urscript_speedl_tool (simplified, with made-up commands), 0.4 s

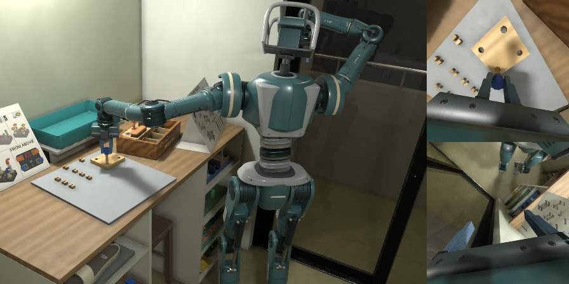R 430 397 1791, -1 100 0, -88 0 -47, 110. L -407 774 1472, -1 100 0, 99 1 10, 24. Base. Camera 869, 3 43 90, 100 -7 0

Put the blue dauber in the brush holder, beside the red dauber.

right: speedl(in_tool([0.000, 0.000, 0.000, 0.00, 0.00, 0.00]), a=5)
right: rq_move(0)
left: speedl(in_tool([0.099, 0.033, -0.129, 0.00, 0.00, -0.33]), a=5)
left: rq_move(255)
set_base([0.000, 0.000, 0.000])
